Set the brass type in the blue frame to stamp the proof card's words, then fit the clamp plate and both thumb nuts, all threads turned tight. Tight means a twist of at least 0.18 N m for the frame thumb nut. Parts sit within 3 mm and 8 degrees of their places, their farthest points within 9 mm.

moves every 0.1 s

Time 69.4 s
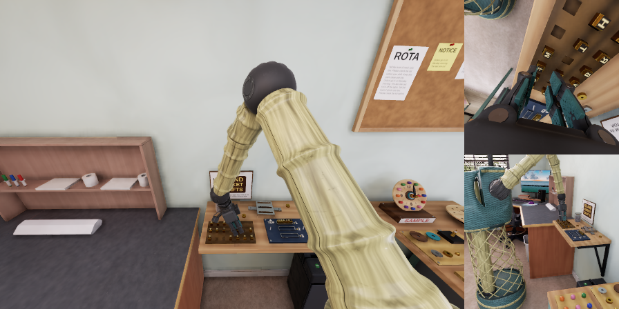C525 R504665386536593501490503600027e516505342

R488506494503509498500
R496504497501503499500
R498501499
R499500500
hold
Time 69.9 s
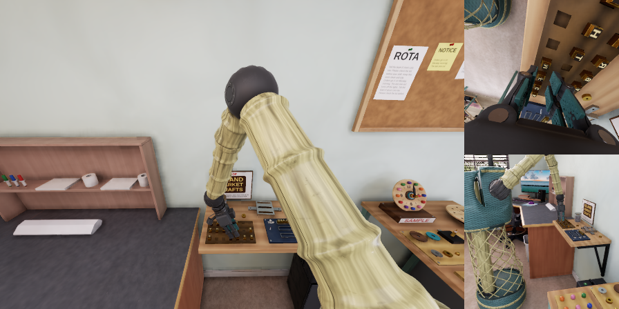C525 R501667385538593500499500600027e509506340

R501500500
hold
R501499500
R501500500
R501500500
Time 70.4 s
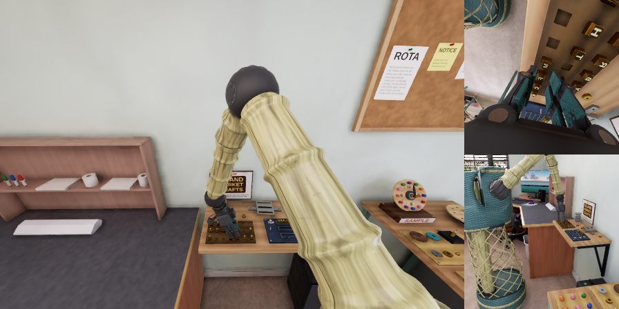C525 R501667385538593500499500600027e510506340

hold
hold
R500505499
R500510499
R500511500
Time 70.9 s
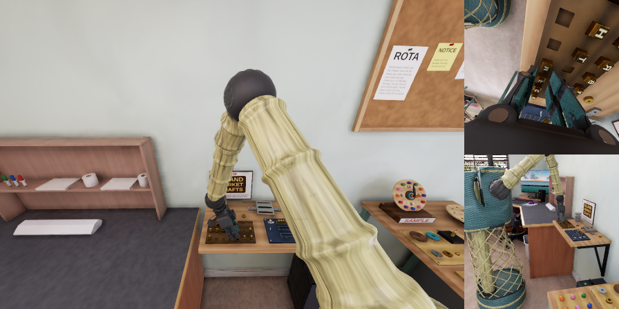C525 R501670384538593500499500600027e509508341

R499510500
R499508499
R500506499e500504503
Re502502502
hold
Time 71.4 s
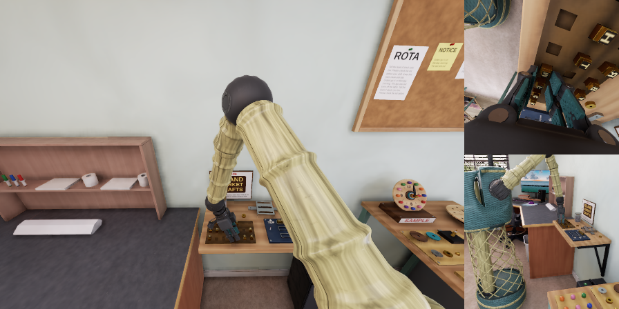C525 R501673384538593500499500600027e507511343

hold
hold
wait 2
R499500500
hold
hold
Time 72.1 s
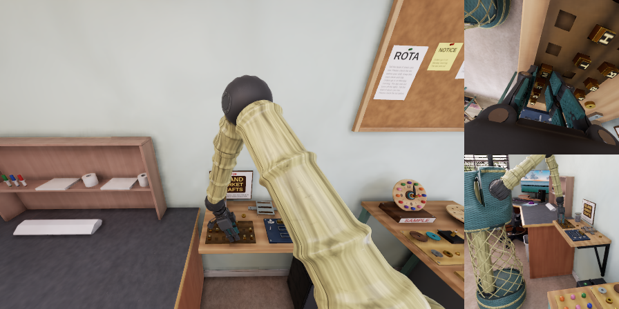C525 R501673384538593500499500600027e507511343

hold
R500500500500500500482
hold
hold
hold
